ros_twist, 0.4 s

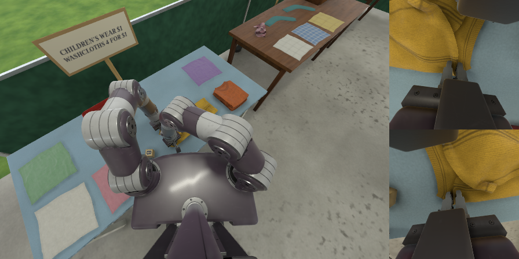R 296 124 17, 9 2 -100, 63 -78 4, 12. L 393 198 17, -5 -10 -99, -62 78 -5, 13. Base. Camera 1 -2 845, 42 -1 -91, -3 -100 0

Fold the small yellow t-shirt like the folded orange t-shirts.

right_twist: {linear: {x: 0.009, y: -0.011, z: -0.001}, angular: {x: 0.00, y: 0.00, z: 0.00}}
right_gripper: {position: 0.006}
left_twist: {linear: {x: 0.009, y: -0.012, z: 0.000}, angular: {x: 0.00, y: -0.01, z: 0.00}}
left_gripper: {position: 0.006}
cmd_vel: {linear: {x: 0.000, y: 0.000}, angular: {z: 0.000}}
